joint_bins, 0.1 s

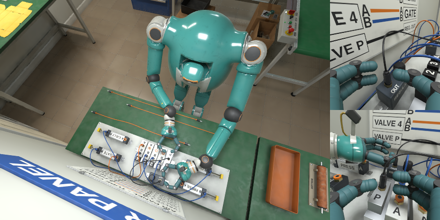R joints 24 9 -36 99 -35 -36 132, 554 11 93, 94 30 -14, 32 -94 14, 23, tips 0 -20 129, 12 19 131, -12 19 130. L joints 46 13 -11 59 93 -33 6, 688 33 104, 67 -73 -12, -74 -65 -18, 23, tips 0 20 130, 12 -19 131, -12 -19 131. Torso joints 483. Base. Camera 651 75 955, -35 -19 -92, -36 93 -5

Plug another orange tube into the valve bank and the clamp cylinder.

133 136 126 144 147 104 114 45 128 128 128 128 128 128 128 128 128 131 140 119 141 119 121 150 45 128 128 128 128 128 128 128 128 128 128 128 128 128
